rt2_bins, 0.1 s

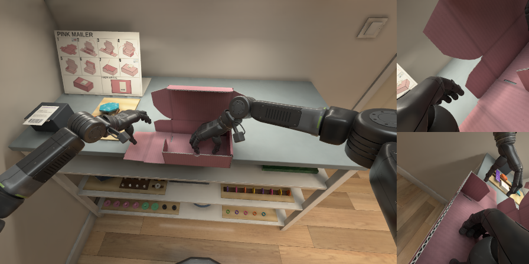R 494 -11 877, -3 0 -100, 4 100 0, 46, tips 16 19 124, 21 78 125, 4 83 125, -12 88 122, -27 89 109. L 556 245 907, 27 -13 -96, -87 39 -30, 84, tips 15 3 124, 21 -96 125, 4 -96 125, -13 -97 122, -27 -97 106. Base. Head 2 45. Camera 81 5 1409, 69 2 -72, 4 -100 0

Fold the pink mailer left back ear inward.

0 129 128 128 128 128 128 91 128 128 128 128 128 128 128 128 128 128 128 128 128 128 128 131 117 127 128 127 126 32 128 128 128 128 128 128 128 128 128 128 128 128 128 128 128 128 128 128 128 128
